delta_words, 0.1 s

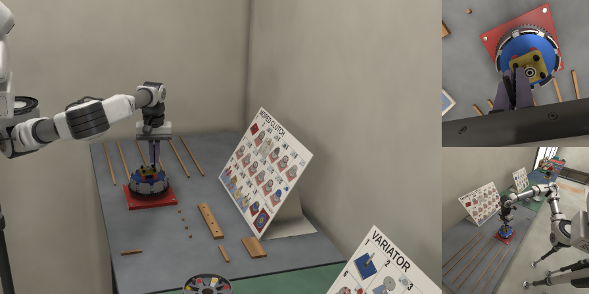R -196 755 1627, 0 100 0, -99 0 -11, 4. Base. Camera 903, 1 40 92, 100 -3 0

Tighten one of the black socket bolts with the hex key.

R up 5 ccw 12 close 4 B500500500
